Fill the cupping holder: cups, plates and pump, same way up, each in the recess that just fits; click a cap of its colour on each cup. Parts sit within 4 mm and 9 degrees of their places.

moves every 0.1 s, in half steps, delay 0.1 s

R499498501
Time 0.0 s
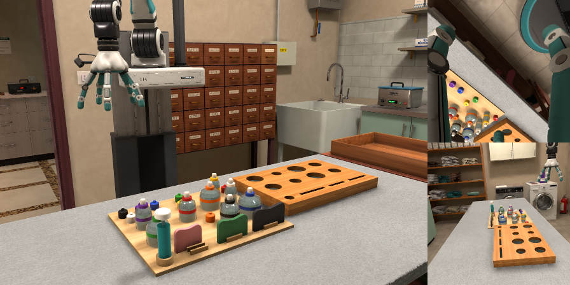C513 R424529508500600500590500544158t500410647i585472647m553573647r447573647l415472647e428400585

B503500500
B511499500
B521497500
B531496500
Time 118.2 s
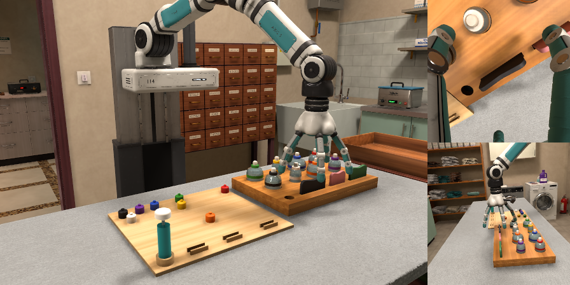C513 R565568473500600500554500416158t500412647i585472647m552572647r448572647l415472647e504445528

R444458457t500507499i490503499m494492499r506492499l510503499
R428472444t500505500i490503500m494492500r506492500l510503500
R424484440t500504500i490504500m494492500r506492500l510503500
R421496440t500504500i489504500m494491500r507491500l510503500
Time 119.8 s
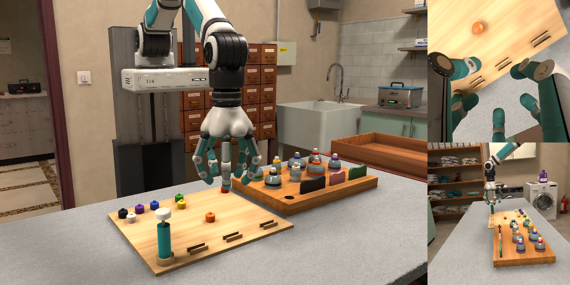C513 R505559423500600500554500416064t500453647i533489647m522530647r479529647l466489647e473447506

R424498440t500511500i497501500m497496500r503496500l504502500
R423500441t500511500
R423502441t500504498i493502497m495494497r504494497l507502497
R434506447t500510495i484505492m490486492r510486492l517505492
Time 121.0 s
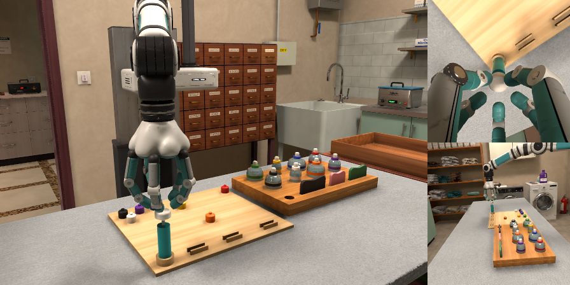C513 R477562399500600500554500416037t500473646i525492646m515521646r485521646l475492646e459472496

Ri501500501
R500506503
R500536503
R499566504
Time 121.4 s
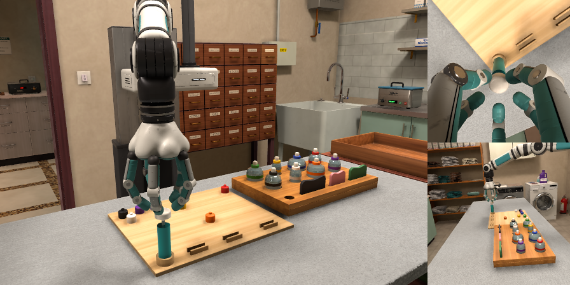C513 R477564399500600500554500416040t500472647i527491647m516523646r484522646l473491646e459472496

R499568504
R499552504
R499526504
hold
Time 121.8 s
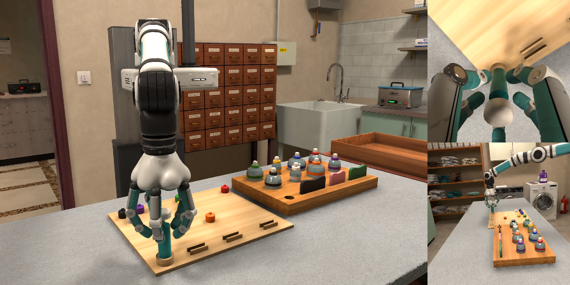C513 R477576399500600500554501416040t500472647i527491647m516523646r484522646l473491646e459485496

hold
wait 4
R500498506
hold
hold
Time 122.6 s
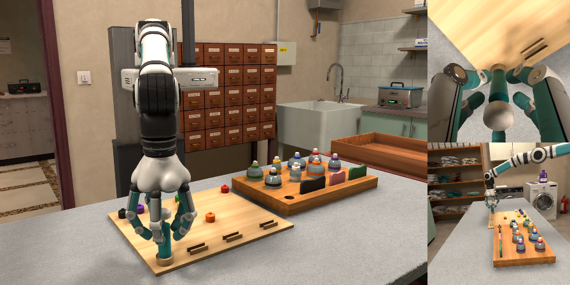C513 R477577399500600500554500416040t500472647i527491647m516523646r484522646l473491646e459486496

Rt500501500i499500500
Rt500504500i496502500m498497500r502498500l503501500
Rt500506500i495502500m498496500r502497500l505502500
Ri495502500m498496500r503496500
Rt500506500i494502500m497496500r502496500l505502500
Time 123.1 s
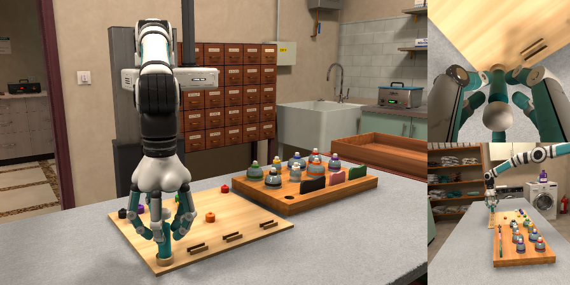C513 R477577400500600500554500416037t500474647i525492647m516522646r484522646l474492647e459485496

Rt500505500i494502500m497496500r503496500l505501500
Rt500505500i494502500m497496500r503496500l505501500
Rt500506500i494502499m497496500r503496500l505502500
Rt500506500i494502499m497496500r503496500l505502500
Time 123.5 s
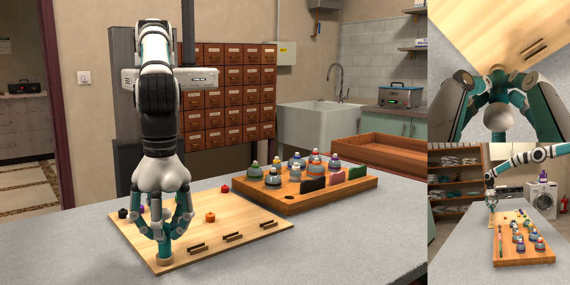C513 R477577400500600500554500416024t500481647i518494647m512517647r488517647l481494647e459485496

Rt500502499i497501498m499499499r501498499l502501499
Rt500508494i488504493m493491493r507490493l511503493
Rt500514490i480506487m488483487r512483487l520506487
Rt500518489i475508484m486480485r515480484l524507484
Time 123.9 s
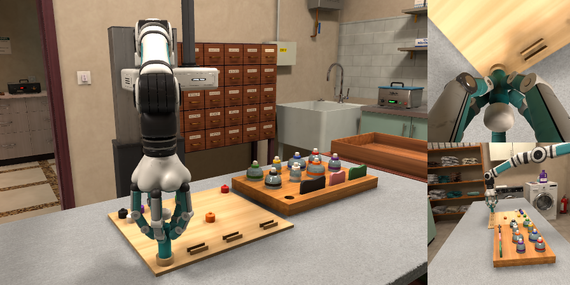C513 R477577400500600500554500416021t500483647i516495647m511516647r488516647l482495647e459485496

R499482504t500517490i476507484m486481486r514481485l522507485
R499462504
R510442513r514481486
R528430529l522507486
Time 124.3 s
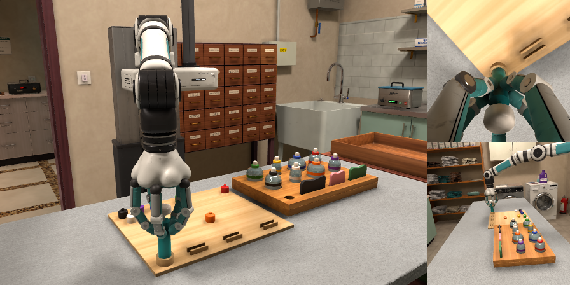C513 R477575400500600500554500416019t500484646i516495646m511514646r489515646l484495646e459481496

R548436546
R566460561
R577482570500500500500
R579492571
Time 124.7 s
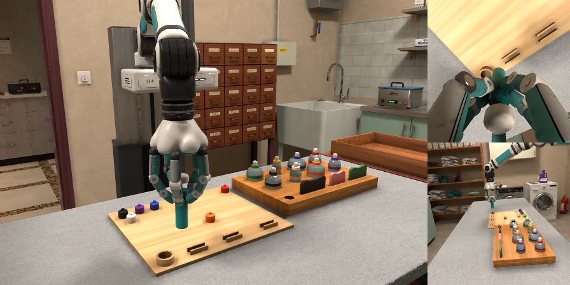C513 R485563407500600500554500416019t500484646i516495646m511514646r489515646l484495646e464458500

R579496571
R579498571
R579498571
R576498571
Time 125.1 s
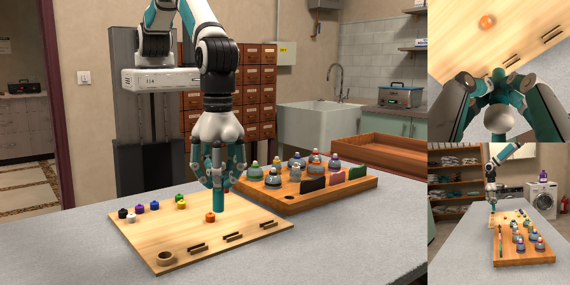C513 R502561422500600500554500416019t500484646i516495646m511514646r489515646l484495646e473446506

R577498570
R577496570
R577498570
R577498570
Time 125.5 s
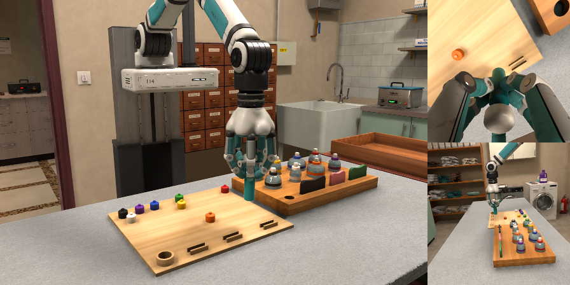C513 R522562440499600500554500416019t500484646i516495646m511514646r489515646l484495646e482440514

R576498571
R576498571
R567504563
R553512549
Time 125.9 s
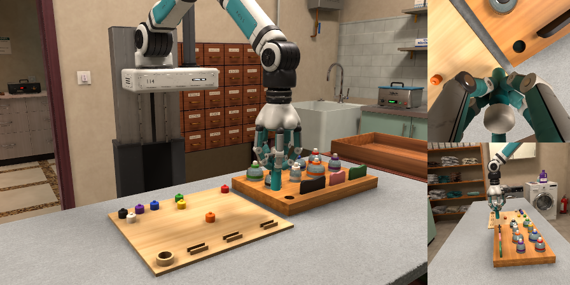C513 R538562453499600500554500416019t500484646i516495646m511514646r489515646l484495646e491438521

R534512531
hold
hold
R496496501
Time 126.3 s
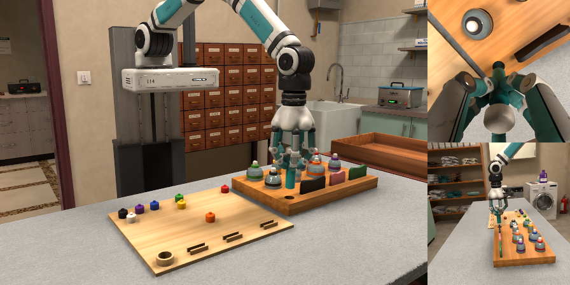C513 R549564463499600500554500416019t500484646i516495646m511514646r489515646l484495646e495439524

hold
R497510503
R497534503500500497500
R496542501
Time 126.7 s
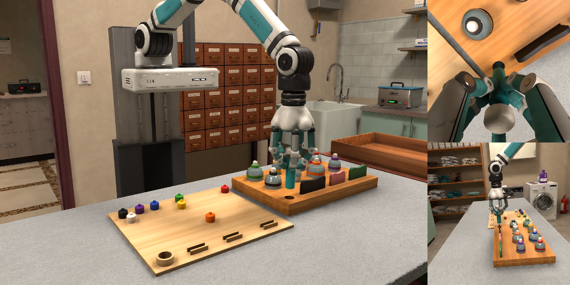C513 R548565463500600500554500416019t500484646i516495646m511514646r489515646l484495646e495439524

R496530501
R496518501
R497516503
R499512501
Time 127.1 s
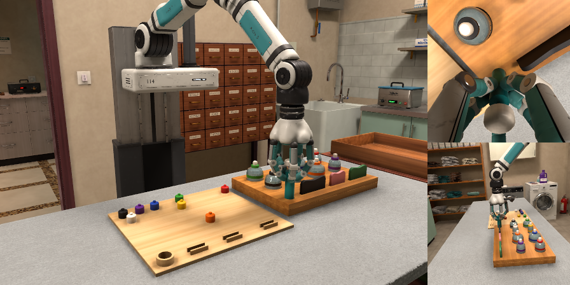C513 R548573463501600500554500416019t500484646i516495646m511514646r489515646l484495646e497444522

Rt500516491i477508485m486482486l522506486
R496500501
hold
hold
Rt500508496i488504494m492490494r507490494l512503494
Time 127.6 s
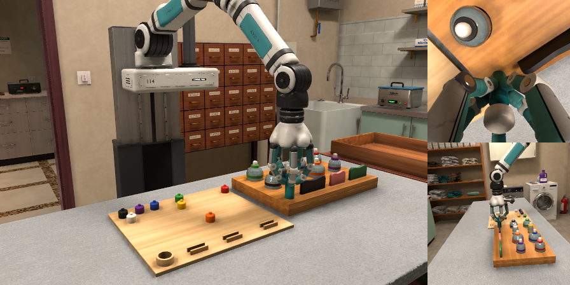C513 R548574463501600500554499416020t500484646i516495647m511515646r489515646l483495646e497445522

Rt500500499i499500500m500499500r500499500l501500500
Rt500499500i501500500m500501500r500501500l499500500
Rm500501500
Rt500500499i500500499m500500499r500500499l500500499
Rt500499499i501500499m500500499r499501499l499500499
Rt500495500i505498500m503504500r497504500l495498500
Rt500489500i510496499m506508500r494508500l491497500
Rt500491501i509496500m506508501
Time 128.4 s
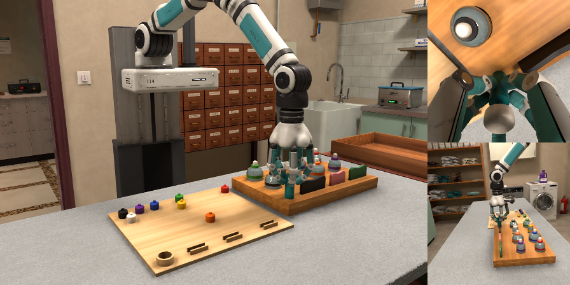C513 R548575463501600500554499416025t500481646i519495646m512517646r487518646l481494646e497445521

Ri506498500m503505500r497504500
Ri502499501m500501501r500500501l498499501
Rm499499500
hold
hold
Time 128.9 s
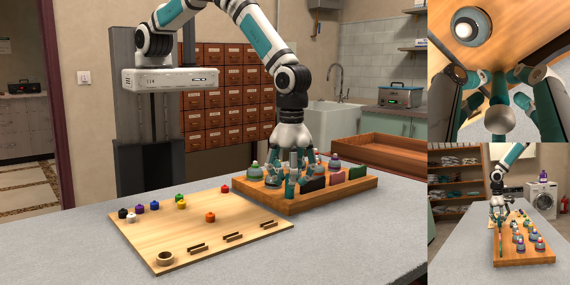C513 R548575463501600500554500416042t500472647i527491647m517524647r483524646l473491646e497445521

hold
hold
R497498500
R496498499
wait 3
R499468501
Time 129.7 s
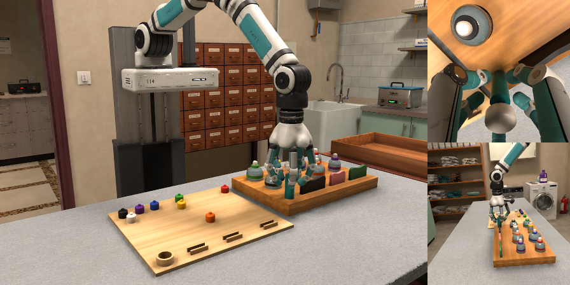C513 R548575463501600500554499416041t500472647i527491647m516523647r484523647l473491647e497445521

R497436500
R494410500
R483400497
R453416484
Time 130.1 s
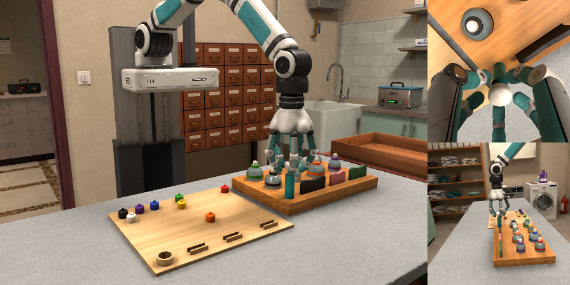C513 R548563463501600500554499416041t500472647i527491647m516523647r484523647l473491647e494437524

R421446471
R403472464
R397488461
R396496462
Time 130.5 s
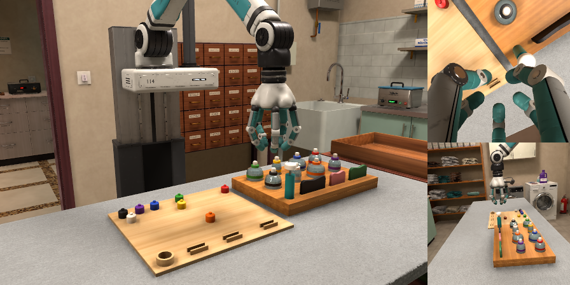C513 R536550458501600500554499416041t500472647i527491647m516523647r484523647l473491647e485427525

R396500462
R397508464499500501500
R400520464
R417548469
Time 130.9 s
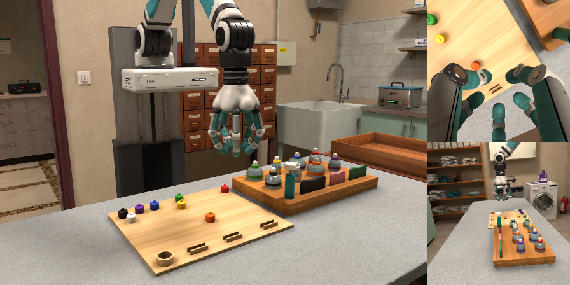C513 R513550449501600500554499416041t500472647i527491647m516523647r484523647l473491647e474425521

R439574478
R469594491
R490600498
R499588501499500501500
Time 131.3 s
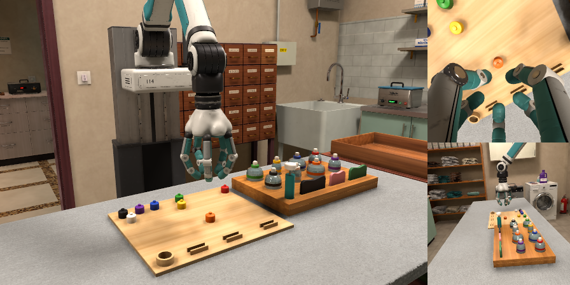C513 R497566443501600500554499416040t500472647i527491647m516523647r484523647l473491647e470433513

R500568503
R500536503
hold
hold
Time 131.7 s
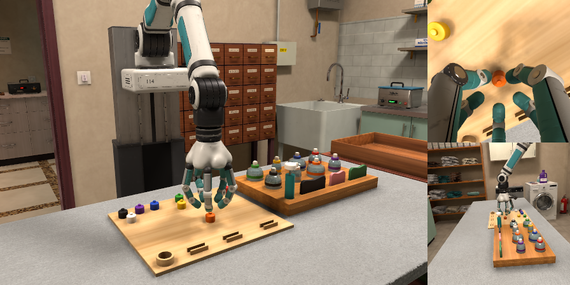C513 R497581443500600500554500416040t500472647i527491647m516523647r484523647l473491647e472443508

hold
R499518501t500502500i498501500m499498500r501498500l502501500
R499536501i498501499r501498499l502501499
R499538501t500506498i492503497m496494497r505493497l508503497
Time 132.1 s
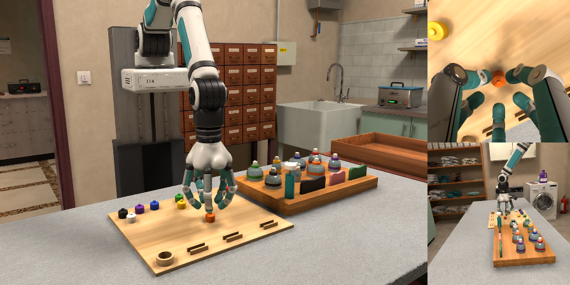C513 R497583443500600499554499416040t500472647i527491647m516523647r484523647l473491647e473444507

R499528501t500502500i498501500m499499500r501499500l502501500
R499514501500500500500t500503499i497501499m498497499r502497499l503501499
Rt500508496i490503495m494491495r506492495l510503495
Rt500499500i501500500m501501500r499501500l499500500
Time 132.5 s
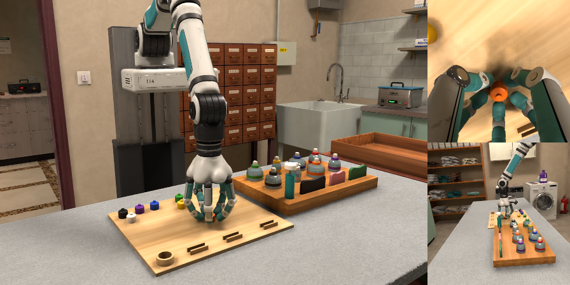C513 R497590443500600500554500416032t500476646i522493646m514520646r486519646l477493646e473449505

Rt500498502i503499502m502502502r498503502l497499502
Rt500495503
hold
Rt500503500i498500501m499499501r501499501l502500501
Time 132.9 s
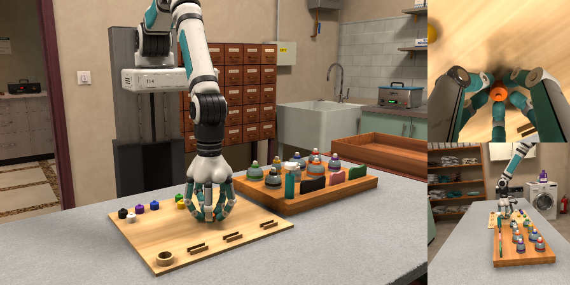C513 R497589443500600500554500416030t500476646i522493646m514519646r487519646l478493646e473449505

Rt500506500i496501500m497496500r503496500l504501500
Ri495502500l505502500
Rt500505500i495502500m496495500r503495500l505502500
Rt500505500i495502500m497496500r503496500l505502500
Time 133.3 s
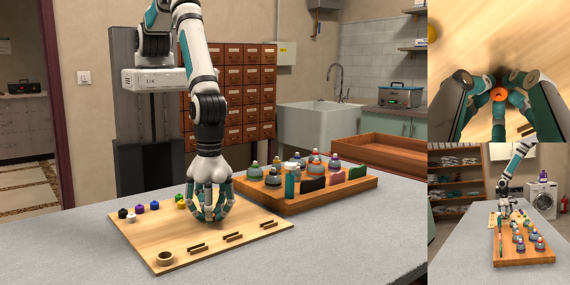C513 R497589443500600500554500416025t500480647i520493647m513517647r488517647l480493647e473449505

Rt500506500i495502500m497496500r503496500l505502500
Rt500502499i498501499m498498499r502498499l502501499
Rt500505497i493502496m495494496r504494496l506502496
Rt500508495i489503493m493490493r507490493l511503493
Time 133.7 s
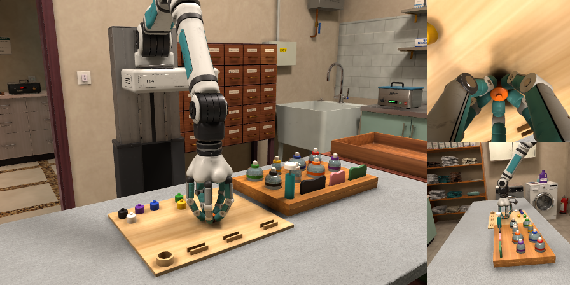C513 R497589443500600500554500416021t500483648i517495648m511515648r489515648l483495648e473449505

Rt500510494i487504492m491488492r508488492l513504492
R496488501i488504493m492489493r508489493l512504493
R496468501
R499442501
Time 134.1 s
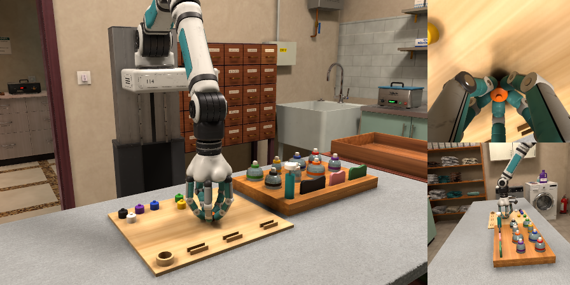C513 R497588443500600500554500416019t500483647i516495646m510514647r489514647l484495646e473448506

R500418503
R510408510
R528414526
R549436541
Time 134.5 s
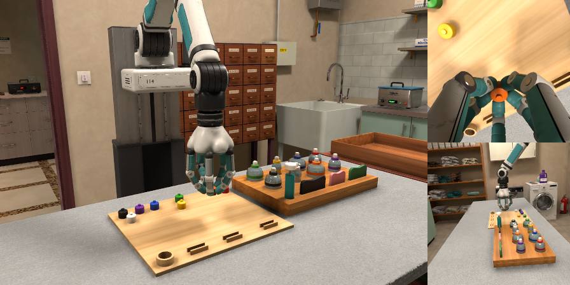C513 R499570445500600499554499416019t500483646i516495646m510514647r489514647l484495646e472437511

R566462553
R574484562
R576494563
R577498562
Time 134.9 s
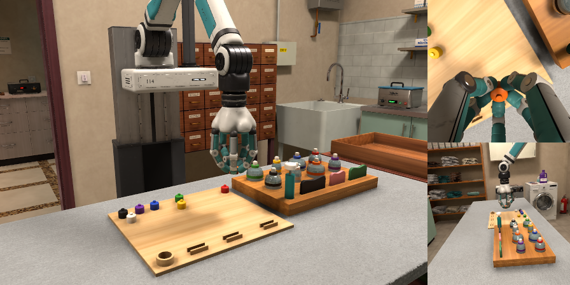C513 R512563455500600499554500416019t500483646i516495646m510514647r489514647l484495646e478429519

R576498563
R576498563
R576498563
R576498563
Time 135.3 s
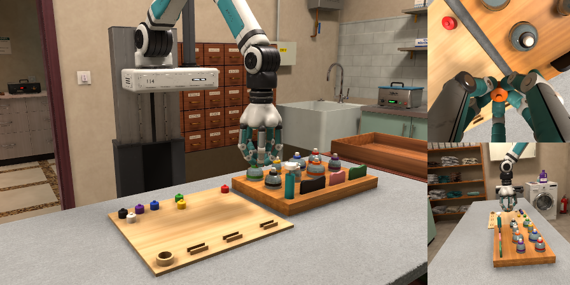C513 R532563470500600499554500416019t500483646i516495646m510514647r489514647l484495646e487427526

R576498563i488503494m493488493r509490493l511504494
R576498563
R576498563
R576498563
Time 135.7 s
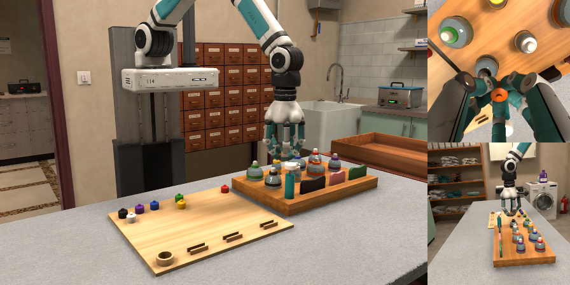C513 R549563484500600499554500416019t500483647i516495647m511514647r490514647l484495646e495428533

R576498563
R576498563
R576500563
R566504556
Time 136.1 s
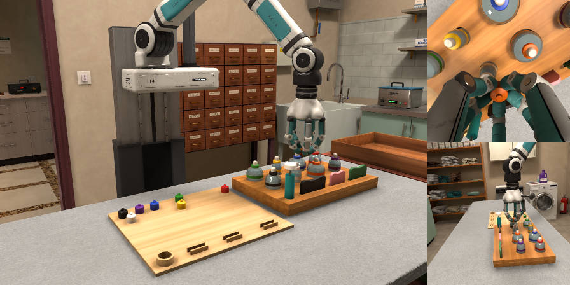C513 R567564498499600499554500416019t500483647i516495647m511514647r490515647l484495646e504431540

R552512544
R532512527
R511504511r507489493
hold
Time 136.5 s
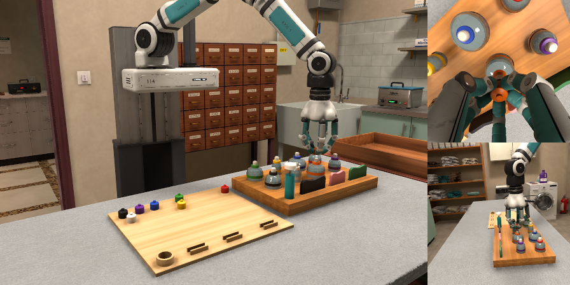C513 R577566507499600499554500416019t500483647i516495647m511514647r490515647l484495646e510436545

hold
hold
R499508501501500499500
R499518501
